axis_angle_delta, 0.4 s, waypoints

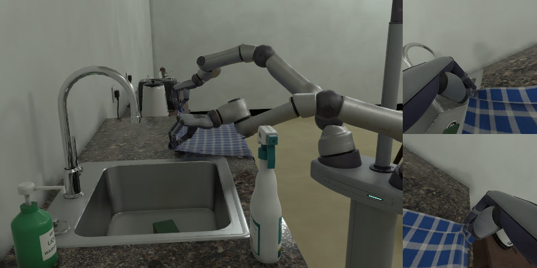R 326 -863 965, 18 -17 -97, 68 -69 25, 0, tips 16 40 136, 22 52 137, 5 53 138, -12 53 134. L 646 -382 966, 50 -32 -80, -79 22 -58, 0, tips 14 -44 136, 23 -55 138, 5 -52 135, -12 -53 133. Camera 1336 766 1387, -55 -78 -28, -81 58 -3

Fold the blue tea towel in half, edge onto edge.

right position: -0.1 0.0 0.0; rotation: 0.57 0.55 -0.61 0.9; thumb: 0.5 3.4 -1.6; index: -0.2 -2.1 -1.1; middle: 0.0 -1.1 -0.7; ring: -0.1 0.1 0.0
left position: 0.0 0.0 0.0; rotation: -0.48 -0.84 -0.25 0.1; thumb: 0.7 -3.3 -1.7; index: -0.2 2.4 -1.2; middle: 0.0 0.5 -0.3; ring: 0.0 0.0 0.0
